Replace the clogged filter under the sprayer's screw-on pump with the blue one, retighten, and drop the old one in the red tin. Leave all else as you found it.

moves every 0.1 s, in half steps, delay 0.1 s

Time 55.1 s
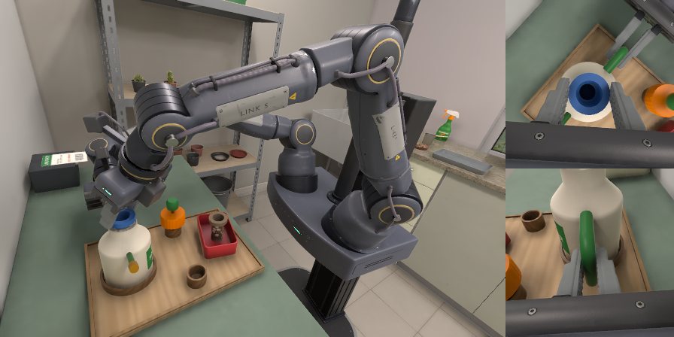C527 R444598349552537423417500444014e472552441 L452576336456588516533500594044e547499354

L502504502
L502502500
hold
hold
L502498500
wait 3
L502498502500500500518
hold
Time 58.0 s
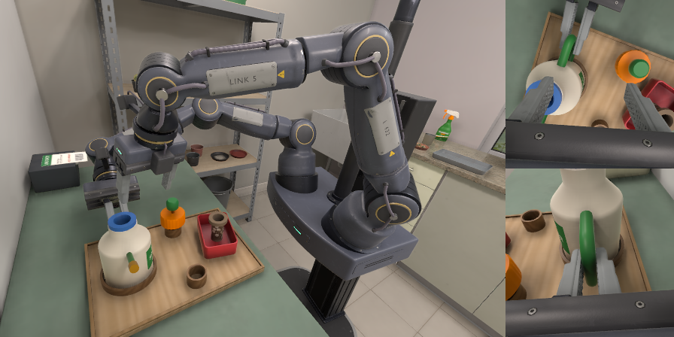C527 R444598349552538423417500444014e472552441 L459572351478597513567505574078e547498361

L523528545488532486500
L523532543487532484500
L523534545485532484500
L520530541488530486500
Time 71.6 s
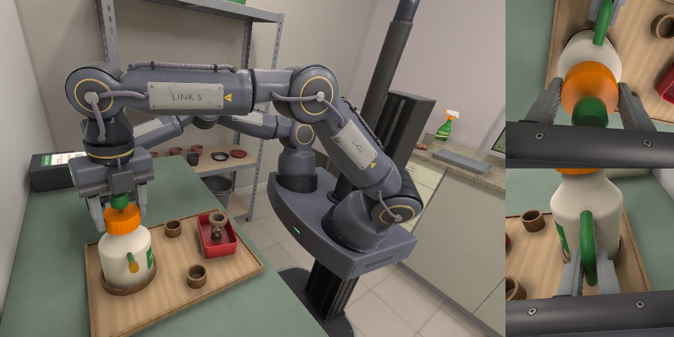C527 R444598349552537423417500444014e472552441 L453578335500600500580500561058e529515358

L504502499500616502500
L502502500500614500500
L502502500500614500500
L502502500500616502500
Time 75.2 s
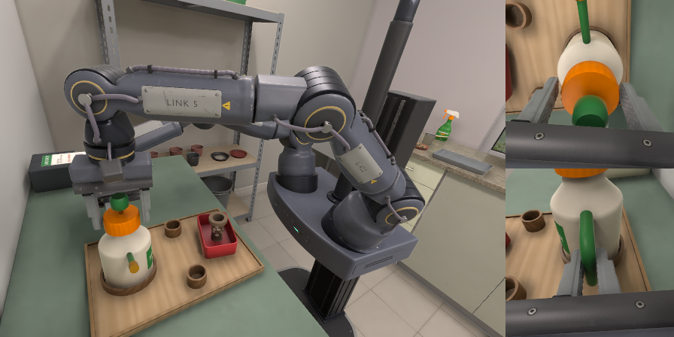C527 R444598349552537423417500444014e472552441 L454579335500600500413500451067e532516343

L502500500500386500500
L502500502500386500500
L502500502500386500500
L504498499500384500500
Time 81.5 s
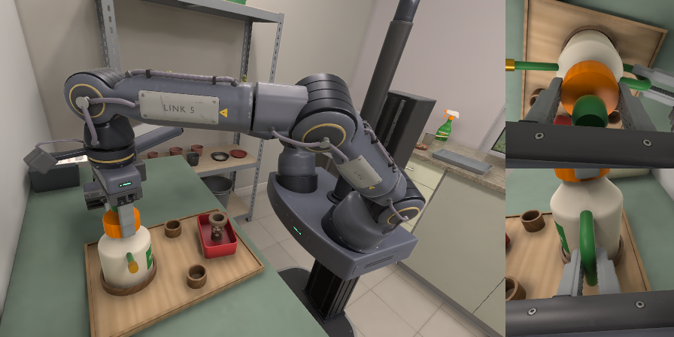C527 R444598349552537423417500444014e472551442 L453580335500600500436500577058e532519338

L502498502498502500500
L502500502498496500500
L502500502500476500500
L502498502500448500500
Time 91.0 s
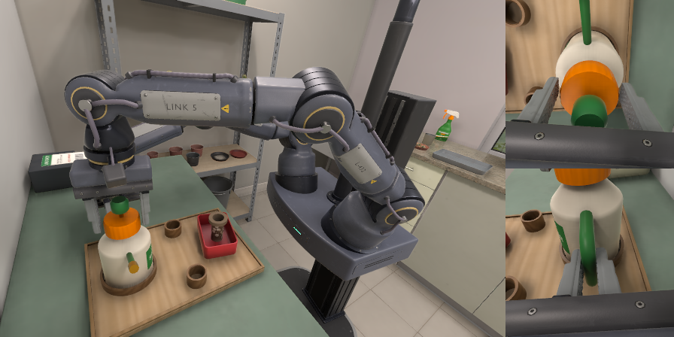C527 R444598349552538423417500444014e472552441 L453581335500600500414500448067e532517343

L502498502500404500500
L502498502500418500500
L502500500500436500500
L504500499500466500500
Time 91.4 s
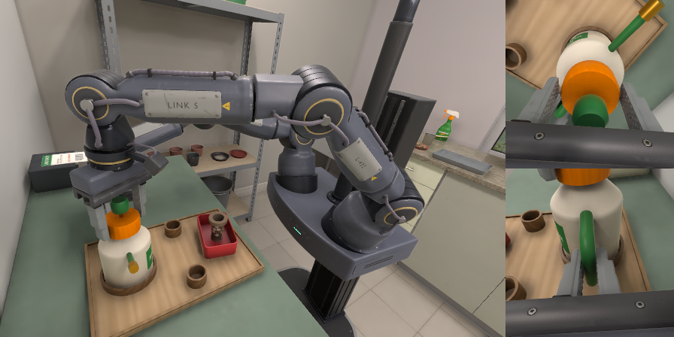C527 R444598349552537423417500444014e472552441 L454581335500600500462500407067e531516346

hold
L502498502500498500500
L502498500500500500483
hold
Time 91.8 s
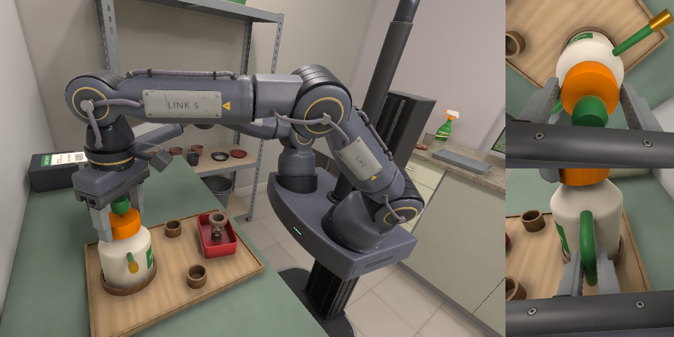C527 R444598349552538423417500444014e472552441 L453581335500600500472500404067e531516347

hold
hold
hold
L502498502500500500492
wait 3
L504498501500522500500
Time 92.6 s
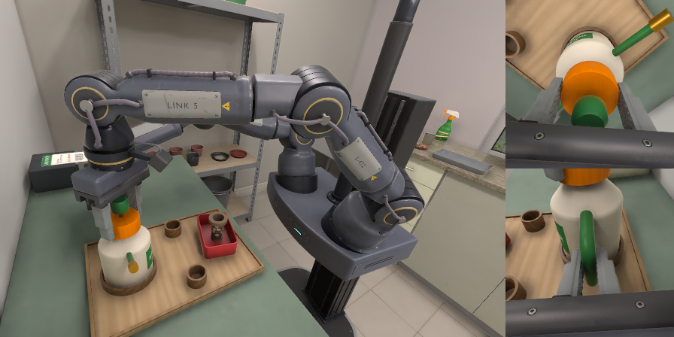C527 R444598349552537423417500444014e472552441 L453581335500600500472500404057e531516347

L504498499500546500500
L502498500500570500500
L502498500500588500500
L502500502500600500500
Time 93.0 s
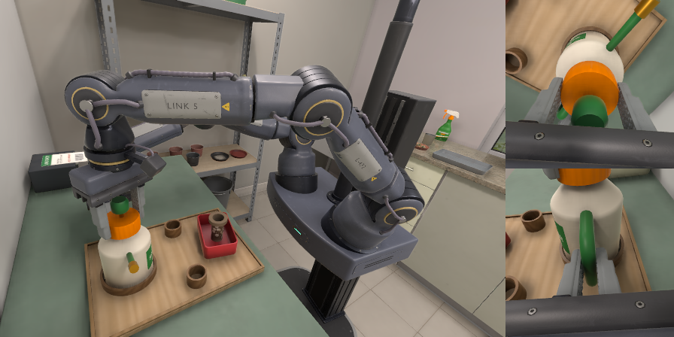C527 R444598349552538423417500444014e472552441 L453581335500600500446500416057e531516345

L504500501500600500500
L504500501500600500500
L504498499500598500500
L502498500500600500500
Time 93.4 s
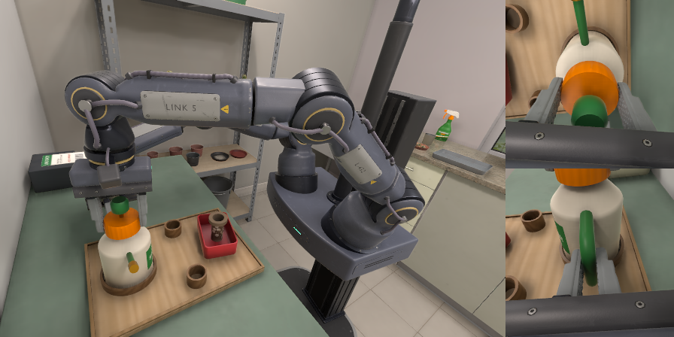C527 R444598349552537423417500444014e472552441 L453581335500600500404500472057e532517343

L502498502500596500500
L502498502500574500500
L504498501500548500500
L504498501500528500500
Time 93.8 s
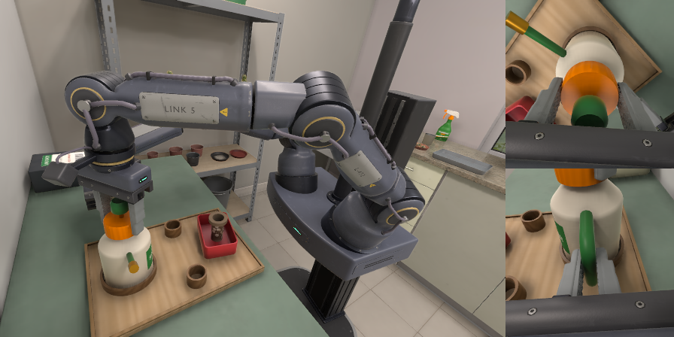C527 R444598349552537423417500444014e472552441 L453581335500600500406500535057e532518340

L504498501500518500500
L502498500500514500500
L502498500500512500500
L502498502500512500500
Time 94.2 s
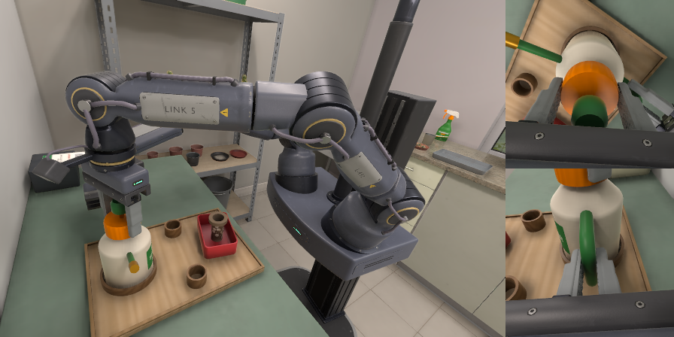C527 R444598349552538423417500444014e472552441 L453581335500600500413500550057e532518340

L504498501500512500500
L504498501500512500500
L504498501500512500500
L502498502500512500500
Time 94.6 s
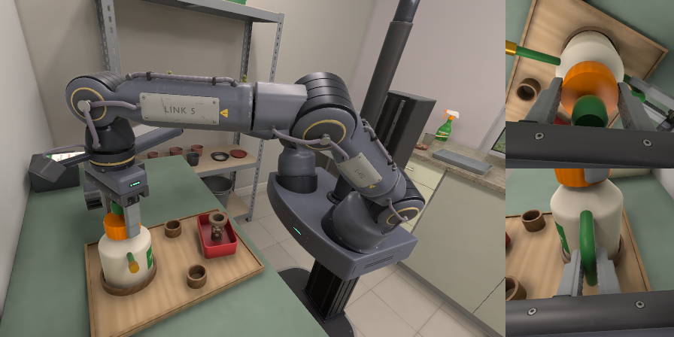C527 R444598349552538423417500444014e472552441 L453581335500600500418500557057e532518339

L502498502500512500500
L502498502500514500500
L504498501500514500500
L504498501500514500500
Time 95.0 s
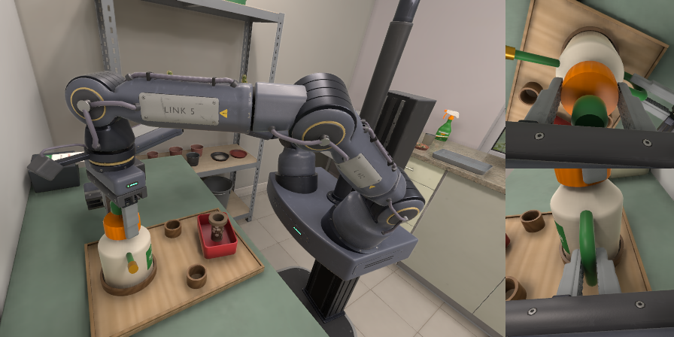C527 R444598349551537423417500444014e472551442 L453581335500600500421500562057e532518339

L504498501500512500500
R502498502500500500500 L502498502500498500500
hold
R502498500
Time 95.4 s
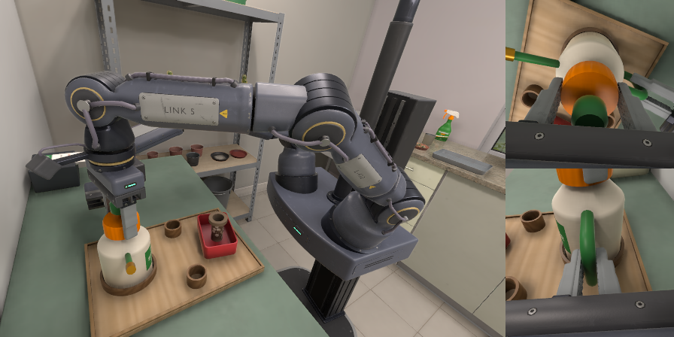C527 R444598349552538423417500444014e472551442 L453581335500600500423500564057e532518339

hold
hold
R502498500500502500522 L502498500500498500520
hold
hold
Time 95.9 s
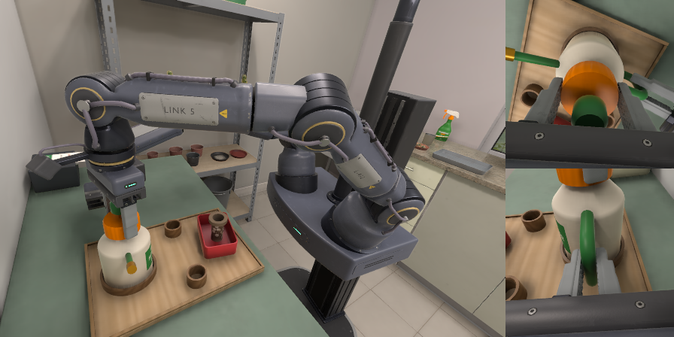C527 R444598349552537423417500444014e472551442 L453581335500600500423500564057e532519339

hold
hold
hold
R502498502 L504496499
R499494506 L504488499
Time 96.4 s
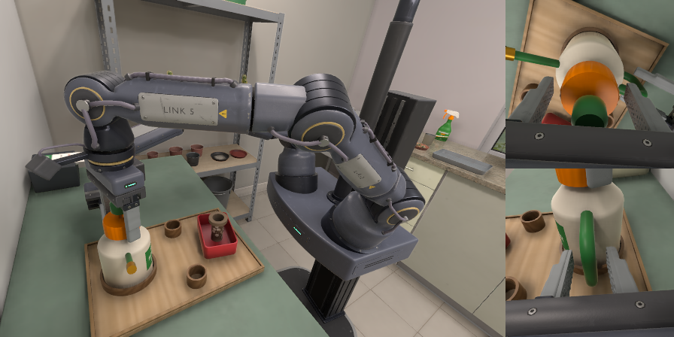C527 R444598349551537423417500444036e472551442 L453581335500600500423500563077e532519339

R492490515500500500506 L504476501
R482484529 L502456502
R476480542500500502513 L502438502500500500503
R472472553 L509428505
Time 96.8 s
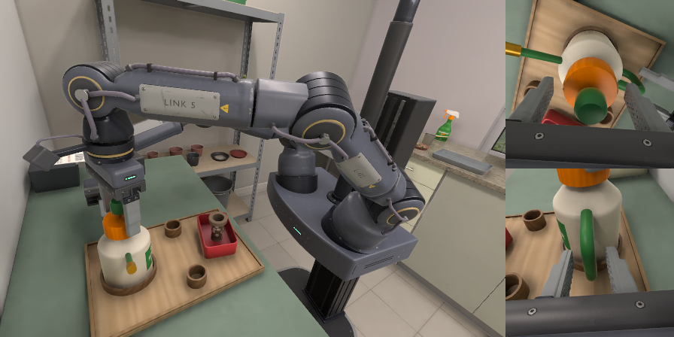C527 R442596352551537423417500445036e472551443 L453576335500600500423500563077e532518340

R472464559500500500517 L518428511500502500510
R481454560 L536440523
R492448556500500500509 L551456533500500500509
R505446548 L563472541
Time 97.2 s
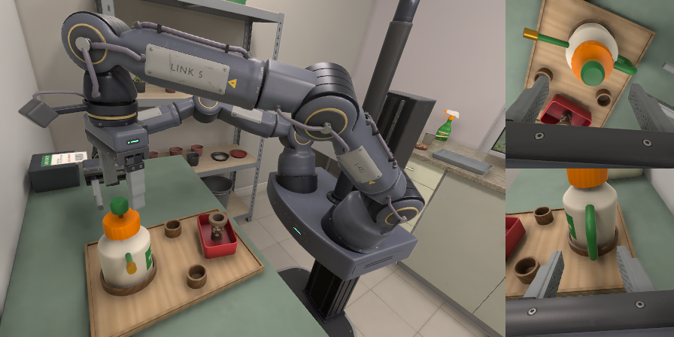C527 R436589363551538423417500445058e471548449 L456563337500600500423500564087e535514342

R512452537500498500503 L563486539500500500503
R512464525 L551494531
R508476513 L533498519
L516500510
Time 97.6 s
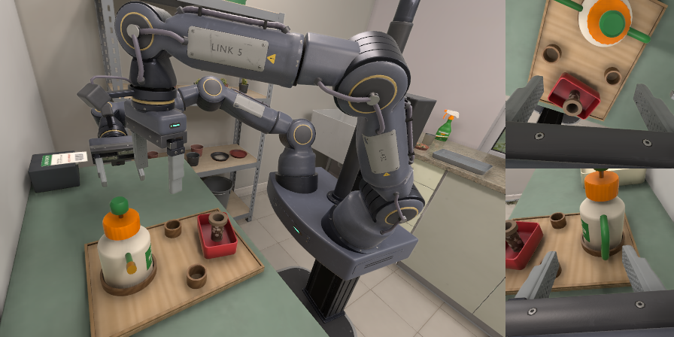C527 R437580372551538423417499444070e473540456 L468559345500600499423500564099e547503341

hold
R504498501
R504498501 L502498500
hold
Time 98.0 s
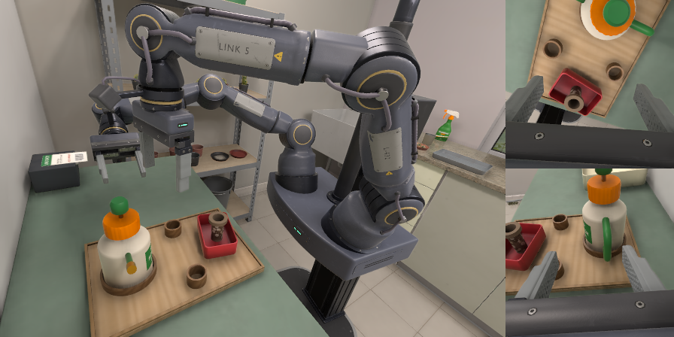C527 R438578372552538423417500444070e473539457 L470559346500600500423500564099e549502341

hold
hold
hold
hold
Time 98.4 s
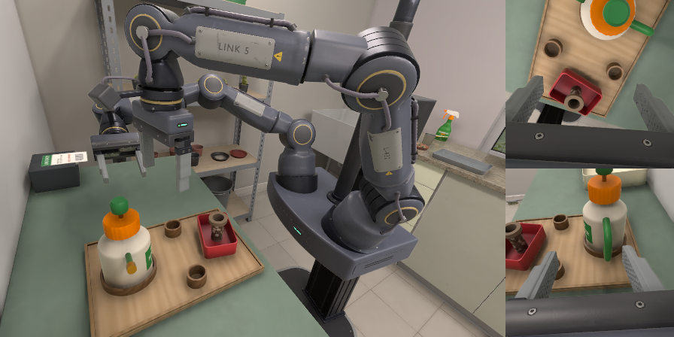C527 R438578372552538423417500444070e473539457 L470559346500600500423500564099e549502341

hold
hold
hold
hold
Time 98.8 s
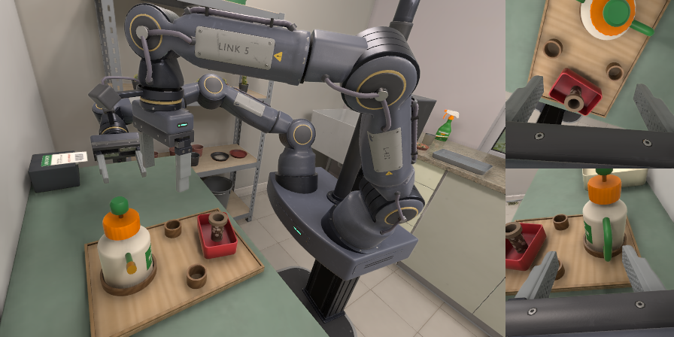C527 R438578372552538423417500444070e473539457 L470559346500600500423500564099e549502341

done
